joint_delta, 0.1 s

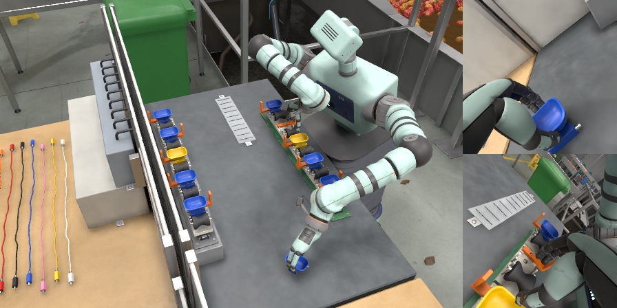R joints 139 28 -89 99 -101 143 -33, 366 -4 969, 1 -2 -100, -32 -95 2, 55, tips 13 5 104, 18 72 105, 3 72 105. L joints 119 74 -114 77 -117 46 -132, 722 391 886, 13 4 -99, -95 -28 -14, 40, tips 13 -13 104, 17 -65 105, 4 -65 105. Torso joints 121. Base. Camera 1245 803 1904, -43 -59 -68, -79 61 -2

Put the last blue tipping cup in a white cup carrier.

R490583514603512495530499t501501500i500500500m500500500 L500501500500500499500484t501479496i500514498m500507498 B500500500
